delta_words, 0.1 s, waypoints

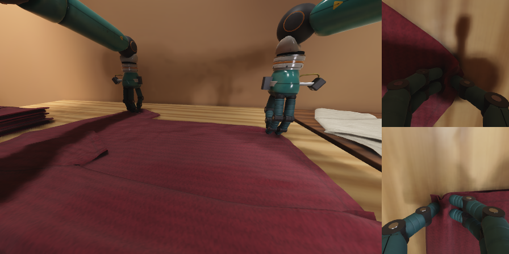R 227 134 330, -1 100 -3, -19 -3 -98, 13, tips 0 -17 145, 12 13 146, -12 13 146. L -240 134 550, 0 100 -2, 19 2 98, 12, tips 0 16 145, 12 -13 147, -12 -13 147. Base. Head 15 22. Camera 152, 0 37 93, 100 0 0

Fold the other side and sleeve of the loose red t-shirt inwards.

R left 1 down 3 near 6 tipnear 1 cw 1 close 13t500507500i500493500m500493500 L left 2 down 3 near 5 tipaway 0 close 12t500493500i500508500m500508500 B500499500 E503498
